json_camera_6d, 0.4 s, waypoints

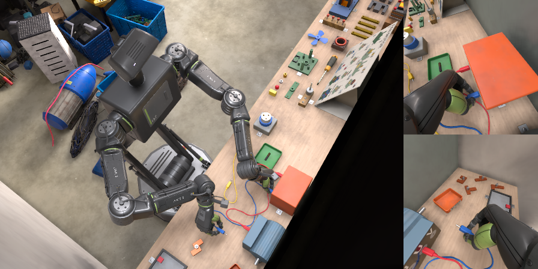R 65 369 1370, 52 49 70, -52 83 -19, 1, tips 16 35 124, 16 58 125, 7 45 62, -10 43 56, -22 42 50. L 285 233 1477, 24 82 52, -53 56 -63, 0, tips 12 -40 122, 15 -61 126, 7 -45 63, -10 -43 56, -21 -42 51. Base. Camera 1492, -10 -48 -87
{"right": {"position": [0.065, 0.369, 1.370], "rotation": [0.670, 0.266, -0.693, -0.525, 0.830, -0.189], "gripper": 0.001, "thumb": [0.016, 0.035, 0.124], "index": [0.016, 0.058, 0.125], "middle": [0.007, 0.045, 0.062], "ring": [-0.010, 0.043, 0.056], "little": [-0.022, 0.042, 0.050]}, "left": {"position": [0.285, 0.233, 1.477], "rotation": [0.810, 0.128, -0.572, -0.534, 0.564, -0.630], "gripper": 0.000, "thumb": [0.012, -0.040, 0.122], "index": [0.015, -0.061, 0.126], "middle": [0.007, -0.045, 0.063], "ring": [-0.010, -0.043, 0.056], "little": [-0.021, -0.042, 0.051]}, "base": [0.000, 0.000, 0.000]}

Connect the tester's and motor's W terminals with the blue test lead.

{"right": {"position": [0.066, 0.371, 1.370], "rotation": [0.671, 0.268, -0.692, -0.525, 0.830, -0.188], "gripper": 0.001, "thumb": [0.017, 0.050, 0.119], "index": [0.019, 0.044, 0.120], "middle": [0.007, 0.045, 0.062], "ring": [-0.010, 0.043, 0.056], "little": [-0.021, 0.042, 0.051]}, "left": {"position": [0.287, 0.235, 1.476], "rotation": [0.803, 0.124, -0.583, -0.543, 0.555, -0.630], "gripper": 0.000, "thumb": [0.019, -0.069, 0.107], "index": [0.022, -0.025, 0.108], "middle": [0.007, -0.044, 0.063], "ring": [-0.010, -0.043, 0.056], "little": [-0.021, -0.042, 0.051]}, "base": [0.000, 0.000, 0.000]}
